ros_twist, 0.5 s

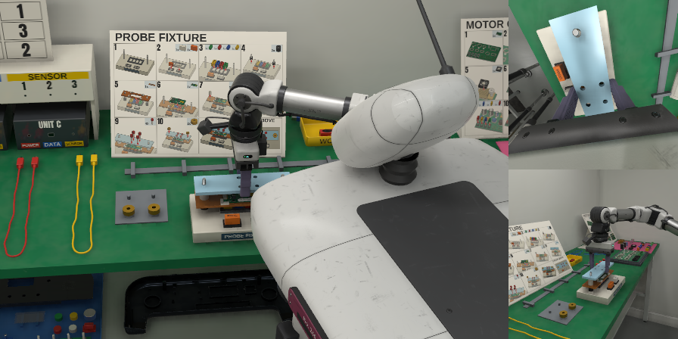R 703 18 95, 0 0 -100, 97 -26 0, 57. Camera -642 568 1205, 74 -32 -60, -37 -93 3

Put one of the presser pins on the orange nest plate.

twist: {linear: {x: 0.001, y: -0.001, z: 0.007}, angular: {x: 0.00, y: 0.00, z: 0.00}}
gripper: {position: 0.068}
